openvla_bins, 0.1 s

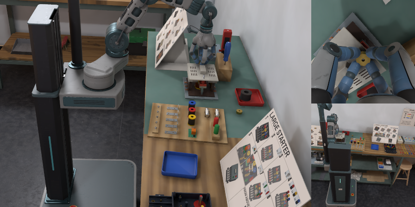R 228 -212 1948, -6 83 56, 100 3 7, 21, tips 0 -20 157, 21 0 157, 0 20 157, -20 0 157. Base. Camera 1017, 6 -83 -55

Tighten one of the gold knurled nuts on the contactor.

128 128 128 128 126 126 13 128 124 130 134 128 131 128 134 131 122 128 131 128 128 128
